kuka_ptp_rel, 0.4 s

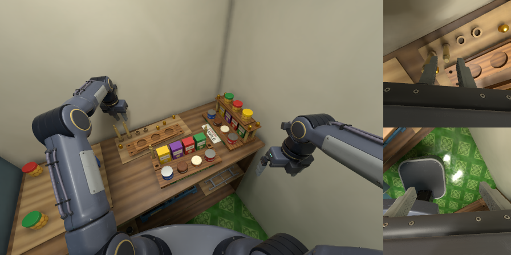R joints -22 -7 -23 120 -25 68 8, 310 -288 233, 0 0 -100, 0 -100 0, 110. L joints 12 51 -4 47 -15 71 -12, 648 383 162, 14 -1 -99, 0 -100 1, 32. Torso joints 533. Base. Head 1 46. Camera 53 1 727, 69 1 -73, 1 -100 0

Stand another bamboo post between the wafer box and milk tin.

L: PTP_REL {A1 0.86, A2 1.57, A3 -0.11, A4 2.00, A5 -0.02, A6 -3.70, A7 0.10}
